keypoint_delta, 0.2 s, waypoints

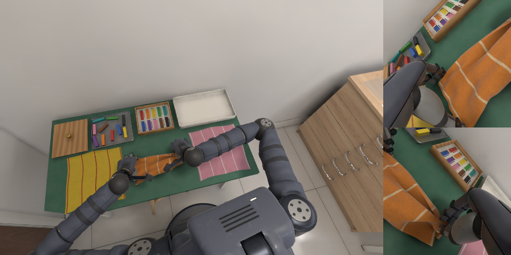R -32 884 332, 1 100 0, -50 0 87, 2, tips 16 38 124, 21 54 126, 4 57 125, -13 50 121, -28 52 109. L -227 909 261, 0 100 0, 12 0 -99, 95, tips 15 6 124, 21 -103 125, 4 -104 125, -13 -100 122, -28 -100 105. Base. Camera 924, 3 88 47, 100 -3 0

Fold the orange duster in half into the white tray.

R500500501498500503502500495t500501500i500498499r500502500l500500500 L500503502501500495500501504t500507498i500498500m500489499r500494500l500495498 B501500500
